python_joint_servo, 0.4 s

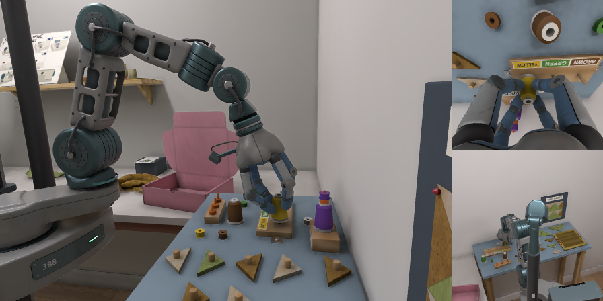R joints -55 43 10 112 1 38 -41, 578 223 67, 34 6 -94, 57 78 25, 28, tips 0 -23 157, 24 0 158, 0 25 158, -22 0 157. Torso joints 522. Base. Camera 715 -367 301, -38 90 -20, 92 38 -5
arm.servo_j([-0.966, 0.754, 0.181, 1.955, 0.017, 0.656, -0.709])
arm.gripper.move(0.028)
arm.move_thumb(0.000, -0.023, 0.157)
arm.move_index(0.024, 0.000, 0.158)
arm.move_middle(0.000, 0.025, 0.158)
arm.move_ring(-0.022, 0.000, 0.157)
torso.move(0.522)
base.move(0.000, 0.000, 0.000)

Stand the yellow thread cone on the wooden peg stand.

arm.servo_j([-0.965, 0.753, 0.203, 1.971, 0.017, 0.617, -0.709])
arm.gripper.move(0.013)
arm.move_thumb(0.000, -0.014, 0.154)
arm.move_index(0.010, -0.001, 0.151)
arm.move_middle(0.002, 0.012, 0.152)
arm.move_ring(-0.013, -0.001, 0.154)
base.move(0.000, 0.000, -0.001)
